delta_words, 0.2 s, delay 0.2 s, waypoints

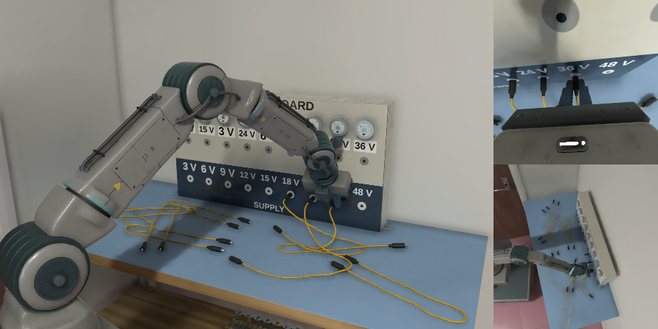R 216 471 1204, 29 78 56, 88 1 -47, 11. Base. Camera 545, -1 29 96, 100 2 0

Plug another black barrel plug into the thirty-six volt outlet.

R right 4 away 6 tipaway 1 tipright 1 close 11 B501500501
